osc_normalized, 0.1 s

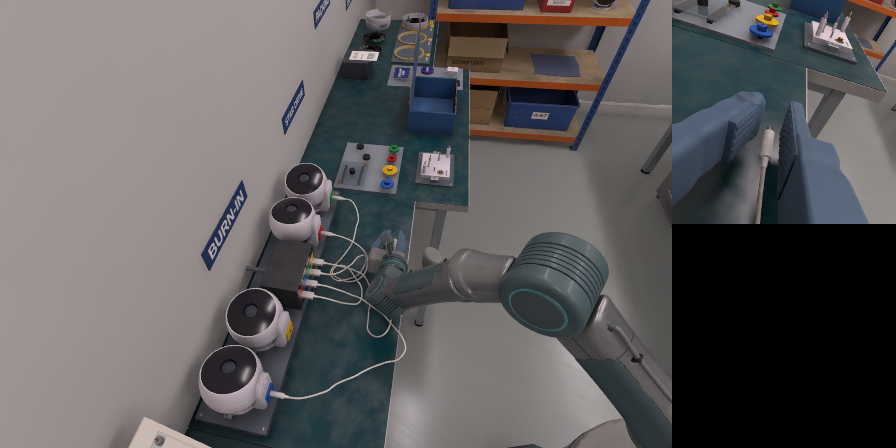R 623 -396 39, 18 -93 -33, -98 -19 0, 17. Base. Camera 463 276 866, 30 -59 -75, -92 -39 -6

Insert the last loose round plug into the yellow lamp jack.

[0.002, 0.004, -0.035, 0.000, 0.000, 0.000, 0.62, 0.000, 0.000, 0.000]
